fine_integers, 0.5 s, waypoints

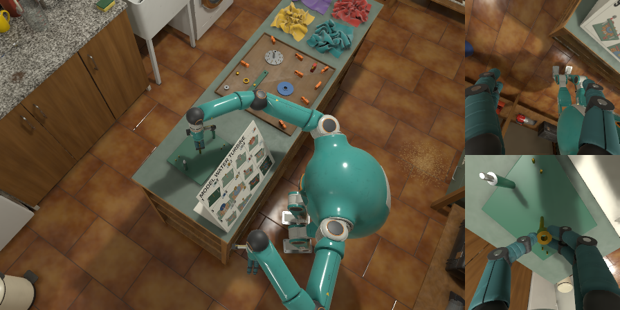R 649 -172 130, 1 0 -100, -31 95 0, 13, tips 0 -15 145, 12 15 147, -12 14 146. L 387 311 170, -1 0 -100, 0 -100 0, 126, tips 0 75 145, 12 -74 147, -12 -74 147. Base. Camera 487 526 1520, 0 -42 -91, -100 -6 2
64907,-17180,13002,-4906,30969,-21,1289,0,-1524,14509,1151,1542,14677,-1152,1408,14618,38678,31130,16993,-31400,6,96,12610,0,7514,14545,1151,-7404,14655,-1152,-7405,14655,0,0,0

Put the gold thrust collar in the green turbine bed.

64985,-17606,10033,-4934,31139,301,0,0,-371,14023,1151,342,14177,-1152,658,14367,38675,31132,16993,-31398,5,97,12610,0,7514,14545,1151,-7404,14655,-1152,-7405,14655,-15,-21,0
